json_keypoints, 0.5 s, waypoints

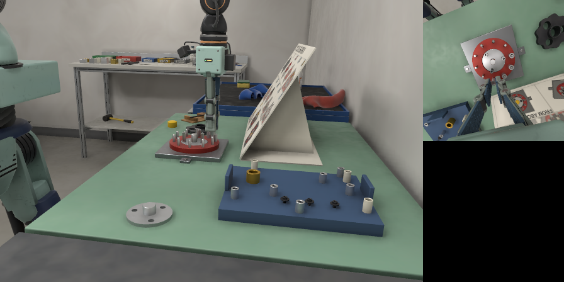R 496 160 931, 0 0 -100, 8 100 0, 13. Base. Camera 623 -681 1137, -14 95 -29, 99 15 2
{"arm": {"points": [495.8, 160.3, 1050.6, 494.4, 143.1, 930.6, 497.0, 176.4, 930.5]}, "base": [0.0, 0.0, 0.000]}

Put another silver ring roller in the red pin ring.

{"arm": {"points": [496.2, 160.3, 1048.0, 494.8, 144.8, 928.0, 497.2, 175.4, 928.0]}}
